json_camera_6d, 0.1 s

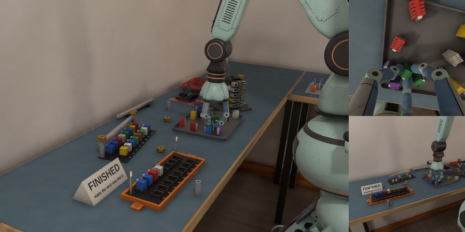R 125 26 1230, -5 94 34, 66 -22 72, 18, tips 0 -16 147, 16 9 147, -15 9 147. Base. Camera 465, 5 -94 -34
{"arm": {"position": [0.125, 0.026, 1.230], "rotation": [-0.748, -0.264, 0.608, 0.661, -0.221, 0.717], "gripper": 0.018, "thumb": [0.000, -0.016, 0.147], "index": [0.016, 0.009, 0.147], "middle": [-0.015, 0.009, 0.147]}, "base": [0.000, 0.000, 0.000]}

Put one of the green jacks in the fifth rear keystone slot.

{"arm": {"position": [0.126, 0.019, 1.227], "rotation": [-0.748, -0.264, 0.608, 0.661, -0.221, 0.717], "gripper": 0.002, "thumb": [0.000, -0.007, 0.143], "index": [0.006, 0.003, 0.141], "middle": [-0.005, 0.003, 0.141]}, "base": [0.000, 0.000, 0.000]}
